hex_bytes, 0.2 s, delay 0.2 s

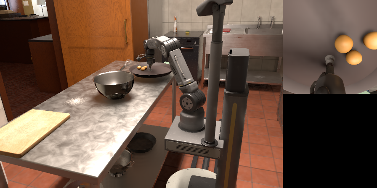R 42 531 1735, 0 100 0, -63 0 77, 0. Base. Camera 580, -2 38 92, 100 5 0

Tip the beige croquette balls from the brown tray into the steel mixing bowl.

7FF7FD718800800800FFF800800800
